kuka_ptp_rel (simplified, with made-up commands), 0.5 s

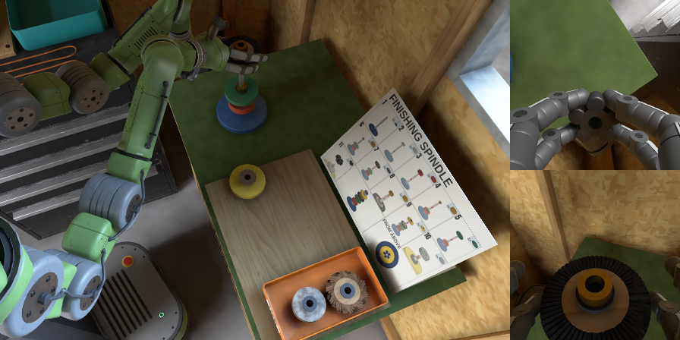R joints -35 12 60 44 131 73 -81, 707 111 283, 86 9 -50, 10 -99 0, 126, tips 18 -73 147, 18 72 147, -18 57 149, -18 -57 149. L joints 9 37 12 57 130 135 65, 632 288 74, 0 0 -100, -57 82 0, 10, tips 18 13 146, 18 -13 146, -18 -22 147, -18 23 146. Torso joints 738. Base. Camera 283 -482 1073, 28 34 -90, 80 -60 2

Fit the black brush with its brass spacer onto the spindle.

R: PTP_REL {A1 -0.10, A2 0.41, A3 -0.25, A4 -0.31, A5 -0.10, A6 -0.06, A7 0.15}
L: PTP_REL {A1 0.07, A2 0.23, A3 -0.21, A4 -0.22, A5 0.23, A6 -0.28, A7 0.13}
L: GRIP(0.0)
